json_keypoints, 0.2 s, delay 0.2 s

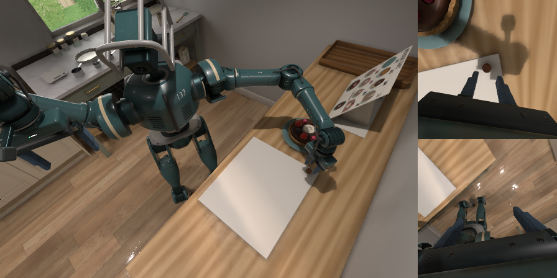R 311 -277 469, 0 0 -100, 0 -100 0, 110. L 484 460 73, 0 1 -100, 100 -3 0, 40. Base. Camera 698 -22 833, -58 16 -80, 40 91 -11
{"right": {"points": [311.0, -276.9, 589.3, 310.9, -211.9, 469.4, 311.0, -341.9, 469.3]}, "left": {"points": [484.8, 458.3, 193.1, 514.2, 458.8, 73.0, 454.6, 460.4, 73.2]}, "base": [0.0, 0.0, 0.000]}

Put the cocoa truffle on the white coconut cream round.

{"right": {"points": [310.8, -277.0, 589.4, 310.7, -211.9, 469.4, 310.8, -341.9, 469.3]}, "left": {"points": [483.6, 460.8, 181.6, 513.4, 461.0, 61.6, 453.7, 462.7, 61.6]}, "base": [-0.1, 0.1, 0.000]}
